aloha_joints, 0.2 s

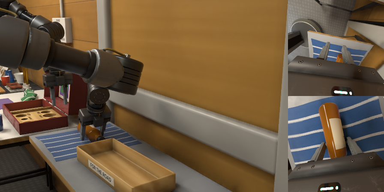R joints 69 20 -86 87 -59 -15 75, 552 -39 22, 13 40 -91, 95 -30 1, 67. L joints 106 16 -127 94 -56 13 -120, 553 166 119, 0 -1 -100, 95 -30 1, 38. Torso joints 810. Base. Camera -243 -1044 462, 72 66 -22, 67 -74 -2
[1.849, 0.276, -2.215, 1.635, -0.982, 0.230, -2.101, 0.35, 1.204, 0.355, -1.503, 1.514, -1.034, -0.258, 1.300, 0.61, 0.810, 0.000, 0.000, 0.000]

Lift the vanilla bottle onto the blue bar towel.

[1.849, 0.275, -2.215, 1.634, -0.983, 0.231, -2.102, 0.35, 1.204, 0.356, -1.502, 1.515, -1.035, -0.256, 1.301, 0.65, 0.810, 0.000, 0.000, 0.000]
